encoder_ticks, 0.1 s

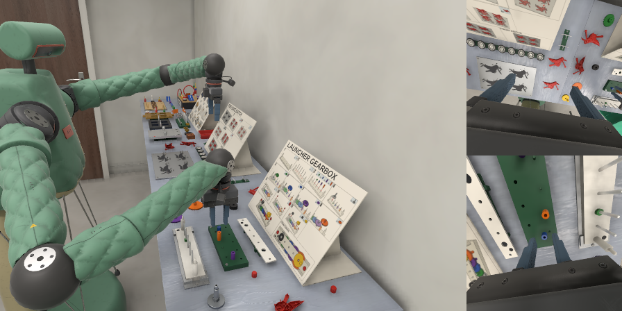R joints 44 69 -42 116 -103 100 -53, 652 -457 52, 0 0 -100, -100 -4 0, 31. L joints 100 26 -82 100 101 -101 76, 729 -24 300, 0 0 -100, 0 -100 0, 110. Torso joints 575. Base. Camera 451 -1259 613, 27 89 -37, 96 -28 3
2543,2834,1576,3372,881,3184,1448,31,3184,2343,1118,3188,3194,904,2912,110,575,0,0,2048

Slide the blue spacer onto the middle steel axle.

2538,2834,1573,3371,876,3178,1447,31,3184,2343,1118,3188,3194,904,2912,110,575,0,0,2048
